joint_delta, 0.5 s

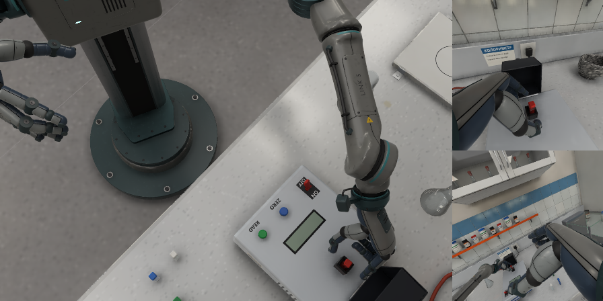R joints 148 73 82 130 75 61 -87, 433 -73 485, 33 84 -43, 94 -30 14, 93, tips 15 -10 122, 21 103 119, 4 105 123, -13 105 119, -28 101 98. L joints 97 42 73 56 -67 -43 63, 775 274 122, 21 -53 -82, -89 -45 6, 35, tips 15 -10 122, 15 -84 123, 6 -35 84, -8 -31 76, -18 -32 69. Torso joints 789. Camera 770 22 1028, -30 12 -94, 37 93 0

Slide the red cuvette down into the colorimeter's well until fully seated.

R501500500501500501500500 L528525496524509477505501t500500500i500500500m500499502r500499502l501499502
